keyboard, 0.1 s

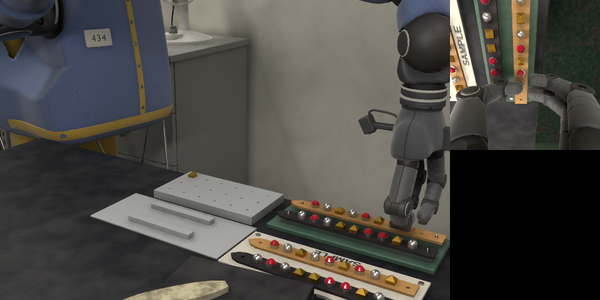R 271 368 740, 1 100 -1, 59 0 81, 9, tips 0 -15 154, 15 17 160, -15 17 160. Base. Camera 396, 0 32 95, 100 0 0

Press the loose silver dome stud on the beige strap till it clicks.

> a1 f1 z4 thumb 0 0 1
